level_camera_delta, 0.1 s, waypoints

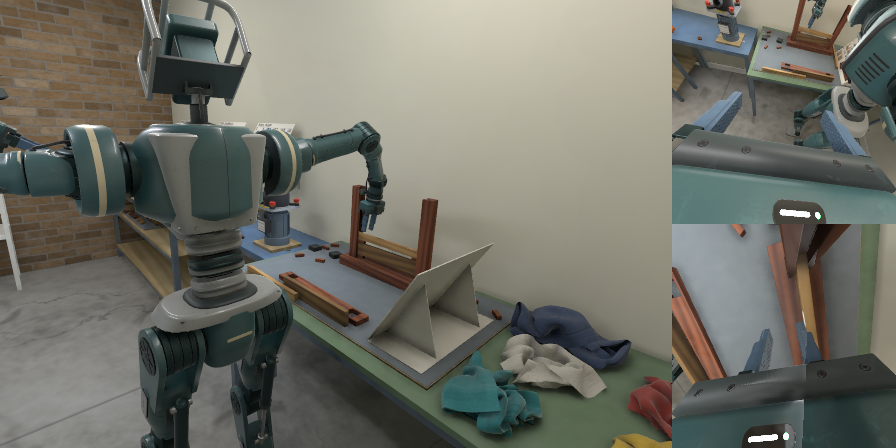R 148 408 1441, -13 99 11, 73 2 68, 34. L -726 92 915, 66 51 55, 64 1 -77, 110. Base. Camera 620, 1 26 96, 100 -3 0

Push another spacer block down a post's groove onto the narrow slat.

R422554474484486483500 L500500501500499500500 B501500500
